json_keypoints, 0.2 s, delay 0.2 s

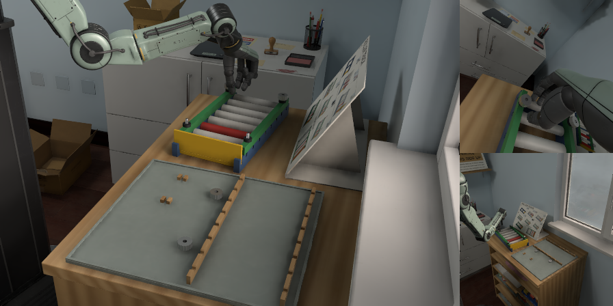R 415 521 86, 0 0 -100, 4 100 0, 26, tips 20 33 149, 31 78 150, 8 79 150, -13 48 79. Base. Camera 1153 -717 668, -45 74 -49, 84 54 4
{"arm": {"points": [415.4, 521.0, 205.8, 414.5, 497.8, 85.8, 416.3, 544.1, 85.8], "thumb": [19.6, 32.9, 148.9], "index": [30.6, 78.1, 149.8], "middle": [7.7, 78.6, 150.0], "ring": [-13.3, 48.2, 79.3]}, "base": [0.0, 0.0, 0.000]}

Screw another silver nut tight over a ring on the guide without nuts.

{"arm": {"points": [405.4, 534.6, 205.4, 404.6, 511.1, 85.3, 406.5, 558.2, 85.4], "thumb": [19.4, 32.8, 148.8], "index": [30.4, 79.5, 149.5], "middle": [7.8, 79.6, 149.6], "ring": [-13.4, 47.9, 80.0]}}
